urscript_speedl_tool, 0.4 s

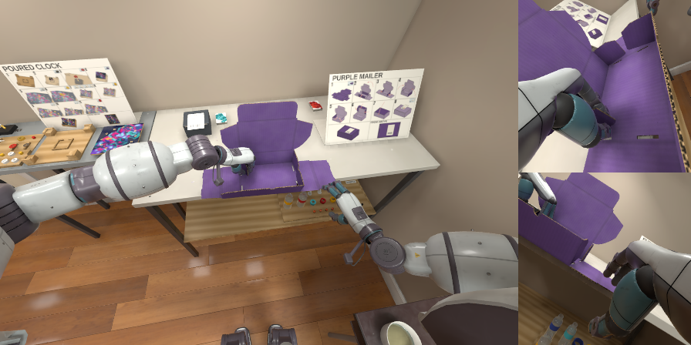R 268 653 357, -18 77 61, -20 -63 75, 81, tips 21 10 153, 30 115 155, 5 106 155. L -57 637 493, 5 98 20, -84 15 -52, 0, tips 19 -49 152, 29 -66 155, 6 -68 155. Base. Head -4 53. Camera 1511, 0 80 61, 100 0 0

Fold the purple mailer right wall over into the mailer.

speedl(in_tool([-0.037, -0.075, 0.012, -0.28, 0.03, -0.05]), a=5) # right
rq_move(52) # right
set_thumb([0.000, -0.012, 0.000]) # right
set_index([0.000, 0.012, 0.000]) # right
set_middle([0.000, 0.013, 0.000]) # right
speedl(in_tool([0.000, 0.000, 0.000, 0.00, 0.00, 0.00]), a=5) # left
rq_move(255) # left
set_thumb([0.000, 0.000, 0.000]) # left
set_index([0.000, 0.000, 0.000]) # left
set_middle([0.000, 0.000, 0.000]) # left
set_base([0.000, 0.000, 0.000])
set_head([0.00, 0.00])
